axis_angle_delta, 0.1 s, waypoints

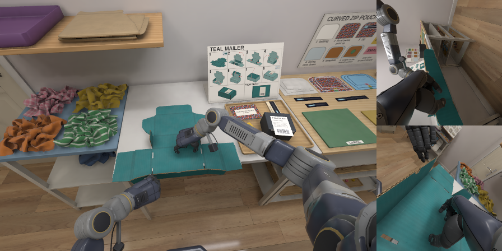R 528 -50 837, 8 0 -100, 3 100 1, 40, tips 15 8 124, 14 82 125, 6 44 73, -10 41 65, -21 39 59. L 376 99 871, 71 7 -70, -10 100 0, 5, tips 15 -33 124, 16 -62 125, 7 -44 75, -10 -40 66, -21 -39 60. Base. Head -7 49. Camera 105 -9 1489, 66 -8 -75, -12 -99 0

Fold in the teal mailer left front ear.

right position: -0.1 -0.2 -1.6; rotation: 0.00 0.96 0.29 0.7; gripper: 3.8; thumb: 0.0 0.2 0.0; index: 0.1 0.2 0.1; middle: 0.0 0.0 -0.2; ring: 0.0 0.0 0.0; little: 0.0 0.0 0.0
left position: 0.0 2.6 -0.5; rotation: 0.32 -0.82 -0.48 1.8; gripper: 0.5; thumb: 0.0 0.0 0.0; index: 0.0 0.0 0.0; middle: 0.0 0.0 0.0; ring: 0.0 0.0 0.0; little: 0.0 0.0 0.0
base: 0.0 0.0 0.0
head: 0.1 -0.1
